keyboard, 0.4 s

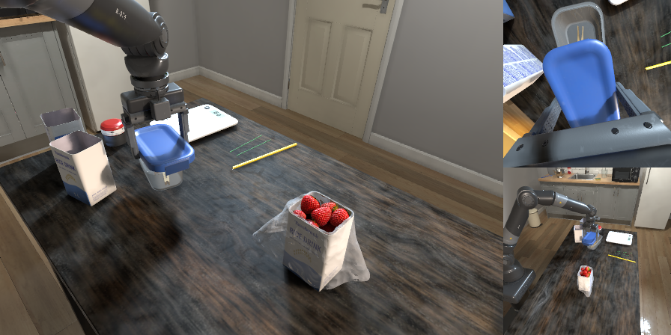R -185 371 613, 0 100 0, 83 0 56, 97. Camera 483, 1 57 82, 100 -2 0

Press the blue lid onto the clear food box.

> a20 f6 w53 e5 x2
